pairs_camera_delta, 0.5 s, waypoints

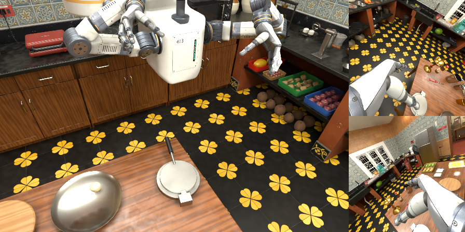R -83 -236 693, 62 76 -20, -69 41 -60, 96, tips 15 -12 123, 21 106 124, 4 106 125, -13 107 122, -28 104 102. L 285 -187 787, -55 83 -3, -83 -55 13, 96, tips 15 12 123, 21 -106 124, 4 -106 125, -13 -107 122, -28 -104 102. Camera 867, 1 -76 -65

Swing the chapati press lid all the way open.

R: position x=+6 y=+8 z=+4 rotation rx=+2.3 ry=-0.5 rz=-1.1
